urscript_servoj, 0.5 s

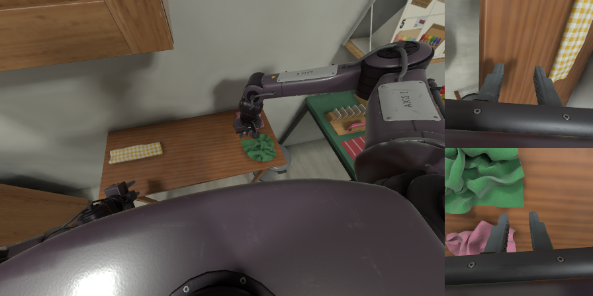R joints 90 39 -117 97 -63 -5 140, 468 -192 842, 3 -1 -100, -11 99 -1, 26. L joints 2 96 -73 134 21 -38 -6, 311 318 840, 58 0 -82, 81 10 57, 39. Torso joints 766. Base. Head -12 63. Camera 116 -11 1457, 44 -9 -89, -20 -98 0
servoj([1.5624, 0.6842, -2.0365, 1.6916, -1.0948, -0.0929, 2.4505]) # right
rq_move(195) # right
servoj([0.0291, 1.6712, -1.2729, 2.3462, 0.3703, -0.6561, -0.1050]) # left
rq_move(164) # left
set_torso([0.766])
set_base([0.000, 0.000, 0.0000])
set_head([-0.2011, 1.1005])

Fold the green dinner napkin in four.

servoj([1.5071, 0.6536, -2.0364, 1.6089, -1.0678, -0.0727, 2.5010]) # right
servoj([0.0293, 1.6725, -1.2729, 2.3474, 0.3706, -0.6563, -0.1049]) # left
set_base([0.000, 0.000, 0.0001])
